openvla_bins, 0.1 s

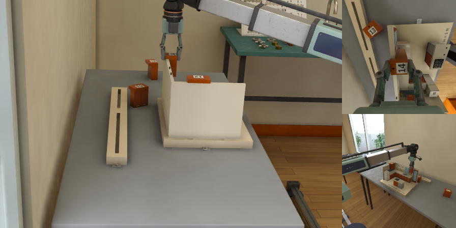R -1 -204 1944, -5 93 37, 100 2 9, 40. Camera 717, 5 -93 -37

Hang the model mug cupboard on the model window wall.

128 128 128 128 128 128 133
